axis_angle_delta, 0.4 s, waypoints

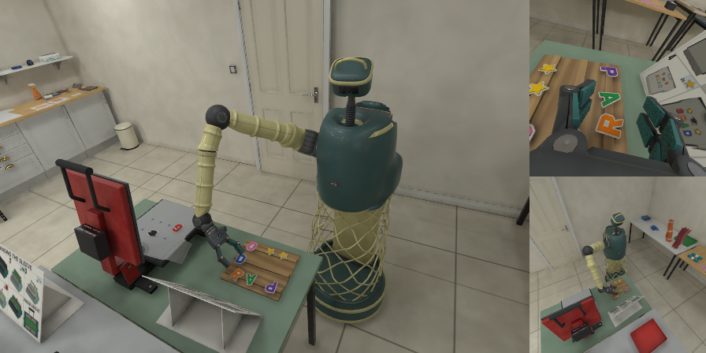R 724 -225 130, 3 80 -60, 100 -3 0, 78. Base. Camera 1267 528 1149, -61 -57 -55, -62 78 -11

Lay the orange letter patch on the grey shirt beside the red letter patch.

position: 0.6 -0.2 -8.5; rotation: -0.06 -0.07 -1.00 4.1
base: 0.0 0.0 0.0
